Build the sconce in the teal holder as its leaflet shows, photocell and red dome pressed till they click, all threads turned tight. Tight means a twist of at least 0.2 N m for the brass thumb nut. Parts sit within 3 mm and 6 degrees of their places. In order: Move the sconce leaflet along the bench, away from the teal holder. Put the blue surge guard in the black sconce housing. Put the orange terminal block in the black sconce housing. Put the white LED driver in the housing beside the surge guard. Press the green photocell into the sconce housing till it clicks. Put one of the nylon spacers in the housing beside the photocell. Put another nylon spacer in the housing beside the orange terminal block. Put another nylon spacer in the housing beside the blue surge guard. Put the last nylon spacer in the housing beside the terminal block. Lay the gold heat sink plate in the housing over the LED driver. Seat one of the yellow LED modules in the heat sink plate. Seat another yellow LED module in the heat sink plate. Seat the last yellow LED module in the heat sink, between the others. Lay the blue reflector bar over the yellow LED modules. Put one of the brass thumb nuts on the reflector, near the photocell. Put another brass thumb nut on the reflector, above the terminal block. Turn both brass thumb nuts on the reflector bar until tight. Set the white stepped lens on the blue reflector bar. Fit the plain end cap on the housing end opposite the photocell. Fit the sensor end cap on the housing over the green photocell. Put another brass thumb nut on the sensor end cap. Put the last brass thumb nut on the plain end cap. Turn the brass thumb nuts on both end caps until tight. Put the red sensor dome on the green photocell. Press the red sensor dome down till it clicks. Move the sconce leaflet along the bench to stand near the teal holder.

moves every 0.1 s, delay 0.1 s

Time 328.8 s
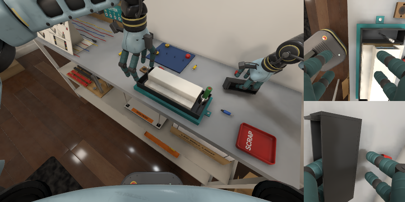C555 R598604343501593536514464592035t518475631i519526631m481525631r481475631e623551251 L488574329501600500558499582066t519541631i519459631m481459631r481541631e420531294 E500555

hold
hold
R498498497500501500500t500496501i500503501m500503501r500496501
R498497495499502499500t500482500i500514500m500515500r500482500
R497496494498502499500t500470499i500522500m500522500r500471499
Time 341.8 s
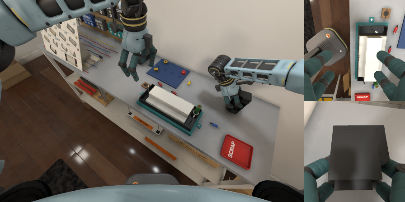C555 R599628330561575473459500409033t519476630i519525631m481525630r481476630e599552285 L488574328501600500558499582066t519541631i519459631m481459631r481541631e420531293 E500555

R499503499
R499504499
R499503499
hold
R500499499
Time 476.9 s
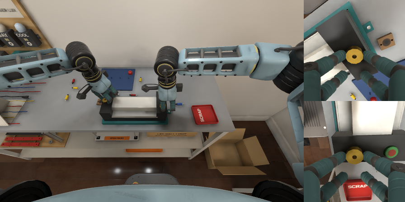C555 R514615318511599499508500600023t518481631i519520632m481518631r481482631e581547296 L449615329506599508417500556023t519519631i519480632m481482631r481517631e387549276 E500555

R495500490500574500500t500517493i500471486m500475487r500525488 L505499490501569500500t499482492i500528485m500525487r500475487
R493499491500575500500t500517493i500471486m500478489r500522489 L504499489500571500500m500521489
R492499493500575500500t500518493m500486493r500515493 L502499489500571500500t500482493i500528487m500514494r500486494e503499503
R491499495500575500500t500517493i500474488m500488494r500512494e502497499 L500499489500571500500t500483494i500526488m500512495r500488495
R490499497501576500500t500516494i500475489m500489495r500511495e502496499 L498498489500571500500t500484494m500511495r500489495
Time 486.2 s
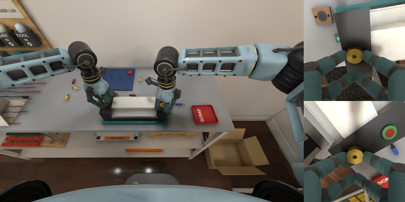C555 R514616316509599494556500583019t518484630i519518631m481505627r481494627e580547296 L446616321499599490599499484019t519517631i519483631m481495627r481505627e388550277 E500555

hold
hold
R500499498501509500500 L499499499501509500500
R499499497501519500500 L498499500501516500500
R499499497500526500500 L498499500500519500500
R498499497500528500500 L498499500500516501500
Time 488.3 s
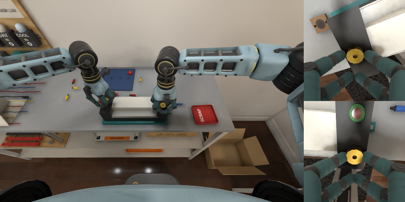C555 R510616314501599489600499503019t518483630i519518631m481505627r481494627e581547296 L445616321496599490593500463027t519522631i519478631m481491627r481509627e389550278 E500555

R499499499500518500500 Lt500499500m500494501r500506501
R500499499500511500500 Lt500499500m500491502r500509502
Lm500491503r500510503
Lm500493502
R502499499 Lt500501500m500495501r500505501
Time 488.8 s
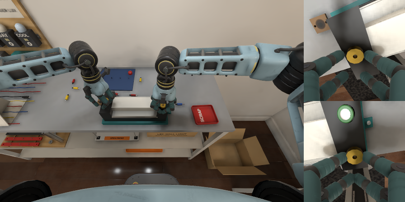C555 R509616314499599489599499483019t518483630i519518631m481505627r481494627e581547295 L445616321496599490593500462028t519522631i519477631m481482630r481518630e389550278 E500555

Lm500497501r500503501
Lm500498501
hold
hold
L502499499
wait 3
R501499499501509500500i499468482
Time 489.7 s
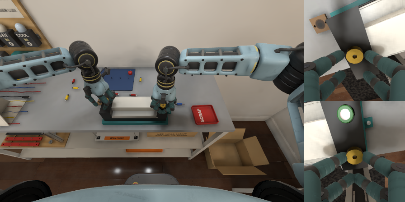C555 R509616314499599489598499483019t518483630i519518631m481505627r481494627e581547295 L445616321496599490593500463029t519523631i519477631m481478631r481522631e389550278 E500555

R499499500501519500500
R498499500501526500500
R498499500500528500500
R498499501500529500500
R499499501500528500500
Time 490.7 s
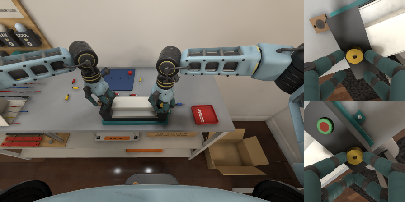C555 R507616315493599492574500433019t518483630i519518630m481505627r481494627e582547295 L445616321496599490593500463029t519523631i519477631m481478631r481522631e389550278 E500555

Ri499468482m500482488
Ri499468482
Ri499468482
R501499499500507500500i499468482e499496500
R500499500500517500500i499468482
R499499502500527500500i498468482
R499499502501532500500i498468481
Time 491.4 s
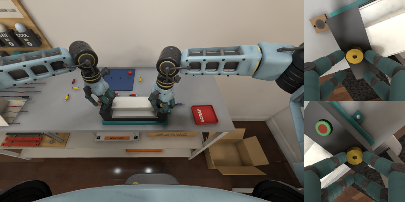C555 R507616316492599492569500427019t518483630i519518630m481505627r481494627e582546295 L445616321496599490593500463029t519523631i519477631m481478631r481522631e389550278 E500555

R499499502501530500500i498468481
R500499502500524500500i498468482
R501499501500515500500i498468482m500481488r500519488
R501499500500508500500t502522490i498467482
Ri498467482
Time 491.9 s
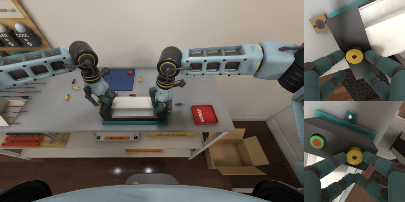C555 R506616317490599496537500407019t517483630i519518630m481505627r481494627e582546295 L445616321496599490593500463029t519523631i519477631m481478631r481522631e389550278 E500555

Ri498467482
Rt501522490i498467481
Ri498467481
Rt501517493i498474487m500485491r500515491 L501498499t500503500i500497500m500496500r500504500
Rt500506498i499491497m500495497r500505497 L501489499
Rt500499500i500501500m500501500r500499500 L500478499501497500500
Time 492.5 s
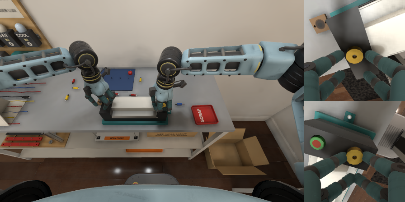C555 R506616317490599496535500406019t518483630i519518630m481505627r481494627e582546295 L445615321496599490593500463032t519524631i519476632m481476631r481524631e389550278 E500555

Rt500497500i500503500m500503500r500497500 L495468499501488500500
Rt500495500i500505500m500505500r500495500 L489464500501476501500
Rt501493500i500508500m500513502r500488502 L483470500501464501500
R501498499t501494500i500504500m500514503r500487503 L478480501502455502500e489492485
R500489499t501498500i500501500m500512503r500488503 L476491501502451502500
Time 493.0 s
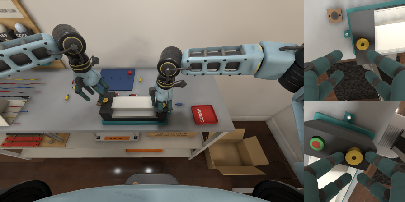C555 R506616317490599496534500406033t518476631i519525631m481514628r481486628e582545295 L441603322498600491600501491035t519526631i519474632m481474631r481526631e386547275 E500555

R502478499m500508502 L476497501502449502500
R512468499t500501500r500495501 L476501501502449502500
R525465499m500503501 L476503501502449502500
R546475499 L476504501502449502500
R561489499 L477504501503449502500
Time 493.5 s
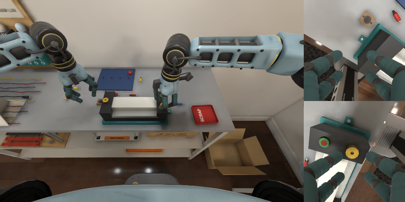C555 R511605317490599497534500406034t519475631i519525631m481524631r481476630e586542293 L430603323502600494578502562035t519526631i519474632m481474631r481526631e381547267 E500555

R568500498e549503467 L477505501503449503500
R566504498e544504466 L477505500502449503500
R556504498 L476505500502449502500
R545504498 L477504501502452502500
R528503498 L484503501502466501500
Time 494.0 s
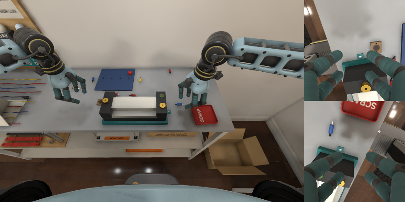C555 R536605317489599497534501406034t519475631i519525631m481525631r481475630e605543279 L419605324501600499514501599035t519526631i519474632m481474631r481526631e377549261 E500555

R514502499 L491501500
hold
L500499499500499501500
hold
L501499499
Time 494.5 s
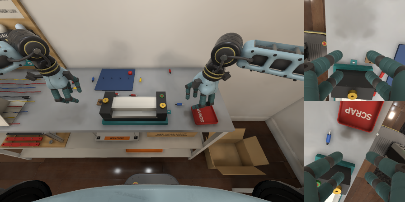C555 R541606317490599496534500406034t519475631i519525631m481525631r481475630e609544275 L416606324500600500491500600035t519526631i519474632m481474631r481526631e376550258 E500555

hold
B500500497
B501500488
B501500474
B501501460
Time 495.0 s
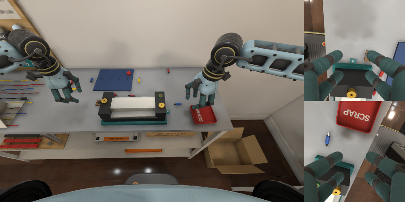C555 R541606317490599496534500406034t519475631i519525631m481525631r481475630e609544276 L416606324500600500491500600035t519526631i519474632m481474631r481526631e376550258 E500555

B502501448
B503501439
B503501431
B502501425
B503500422
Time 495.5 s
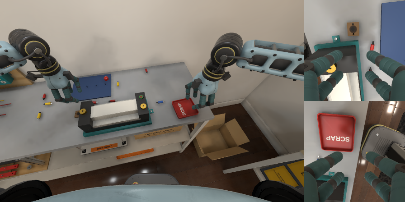C555 R541606317490599496534500406034t519475631i519525631m481525631r481475630e608544278 L416606324500600500492500600035t519526631i519474632m481474631r481526631e375550255 E500555

R501499498 B503500422
B503501425
B502501430
B502501438
B502501448
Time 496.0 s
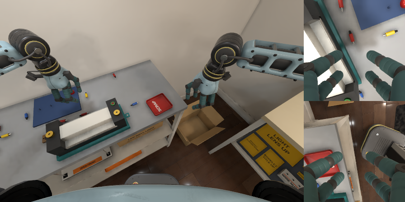C555 R541606317490599496534500406034t519475631i519525631m481525631r481475630e608544277 L416606324500600500492500600035t519526631i519474632m481474631r481526631e375550255 E500555

B502501460
B501500473
B500500487
hold
hold
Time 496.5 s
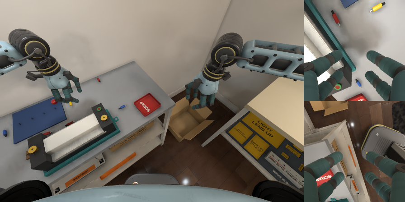C555 R541606317490599496534500406034t519475631i519525631m481525631r481475630e609544275 L416606324500600500492500600035t519526631i519474632m481474631r481526631e376550258 E500555

hold
hold
hold
hold
hold
L486499504t500499500i500501500m500501500r500499500
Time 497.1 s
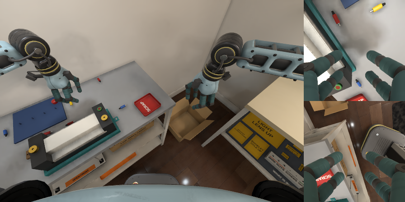C555 R541606317490599496534500406034t519475631i519525631m481525631r481475630e609544275 L416606324500600500492500600035t519526631i519474632m481474631r481526631e376550259 E500555

L471499510
L454498517
L443498520
L435499523
L431501524
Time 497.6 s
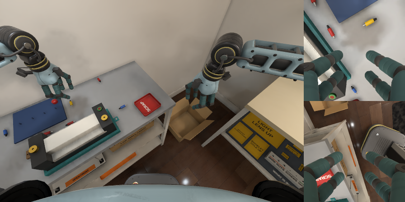C555 R541606317490599496534500406034t519475631i519525631m481525631r481475630e609544275 L404605329501600500492500600034t519525631i519475632m481474631r481525631e375550257 E500555

L433512524
L438525522
L454540516
L471548509
L487547503e505511511
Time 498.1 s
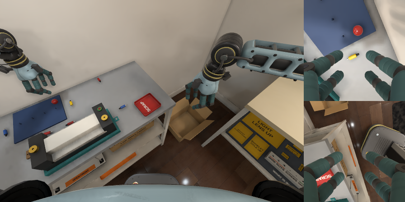C555 R541606317490599496534500406034t519475631i519525631m481525631r481475630e609544275 L377613339501600499492501600033t519525631i519475632m481475631r481525631e378552263 E500555

L496540500e504508508
L500526499
hold
hold
hold
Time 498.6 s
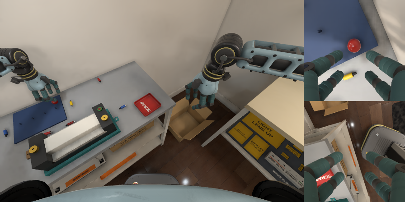C555 R541606317490599496534500406034t519475631i519525631m481525631r481475630e609544275 L373628340500600500492500600033t519525631i519475632m481475631r481525631e379556265 E500555

hold
L500507499500499500500
L500515499
L501522499
L501523499
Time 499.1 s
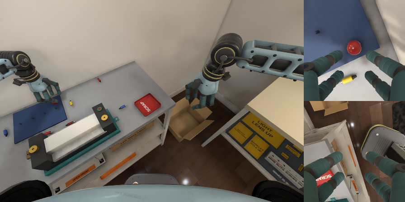C555 R541606317490599496534500406034t519475631i519525631m481525631r481475630e609544275 L373631340500600500491500600033t519525631i519475632m481475631r481525631e380556266 E500555

L501521499
L501516499
L501510499
hold
hold
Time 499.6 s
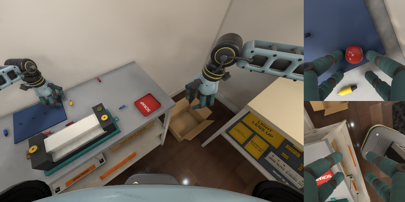C555 R541606317490599496534500406034t519475631i519525631m481525631r481475630e609544275 L373639340500600500491500600033t519525631i519475631m481475631r481525631e381559268 E500555

Li500499500
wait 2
Lt500490500i500510500m500511500r500489500
Lt500497499i500505499m500505499r500495499
Lt500494498i500511497m500511497r500491497
Lt500494498i500511497m500513496r500491497
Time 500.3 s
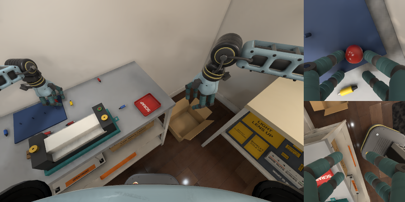C555 R541606317490599496534500406034t519475631i519525631m481525631r481475630e609544276 L373639340500600500491500600024t519520631i519479631m481476632r481520631e381559268 E500555

Li500509498m500512497
Li500509498
Li500510498m500503500
Lt500494499i500511497m500502500r500498500
hold
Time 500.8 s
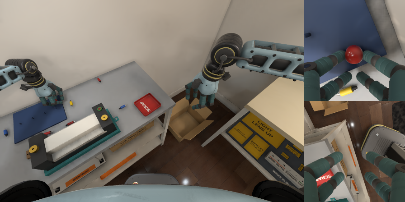C555 R541606317490599496534500406034t519475631i519525631m481525631r481475630e609544276 L373639340500600500491500600022t519519630i519480631m481489628r481511628e381559268 E500555

hold
L501490499500500500500
L502477499
L507461497500499500500
L515452494500498500500
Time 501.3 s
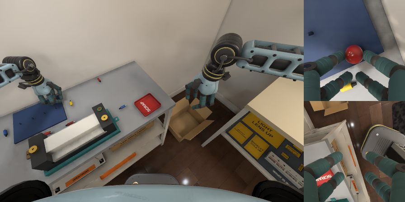C555 R541606317490599496534500406034t519475631i519525631m481525631r481475630e609544275 L374635340500600500490500600022t519519631i519481631m481490628r481510628e381558267 E500555

L530451489500497500500
L546453485500495500500
L558458481499494500500
L565462479499493500500
L568465478499493499500
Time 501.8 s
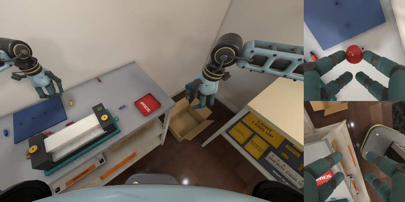C555 R541606317490599496534500406034t519475631i519525631m481525631r481475630e609544275 L390615335499600501484499599022t519519631i519481631m481490628r481510628e377553260 E500555

L570466477499493499500e502490503
L570466477499493499500e505487509
L570467477499493499500
L570467477499493499500
L569470477499494499500
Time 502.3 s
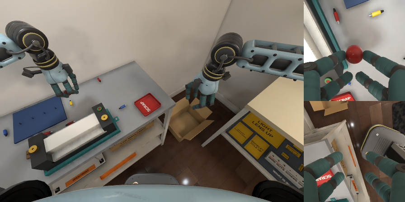C555 R541606317490599496534500406034t519475631i519525631m481525631r481475630e609544275 L419601326499600501474499597022t519519631i519481631m481490628r481510628e377548261 E500555

L568483477499494499500
L564502479499494499500
L548525484499495499500
L529542490
L512547494
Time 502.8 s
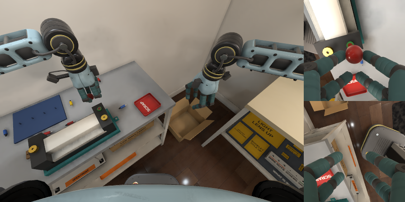C555 R541606317490599496534500406034t519475631i519525631m481525631r481475630e609544275 L444600318499600500466499594022t519519631i519481631m481490628r481510628e383545271 E500555

L504542496e502510504
L501527497e501506502
hold
hold
hold
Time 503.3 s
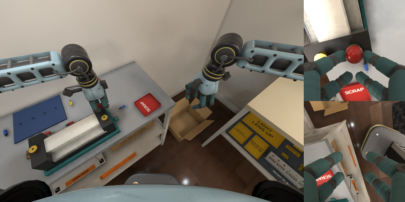C555 R541606317490599496534500406034t519475631i519525631m481525631r481475630e609544275 L446613317500600500466500594022t519519631i519481631m481490628r481510628e384550273 E500555

L500500499
hold
hold
hold
L499500499
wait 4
L500501499
L500504499500500499500
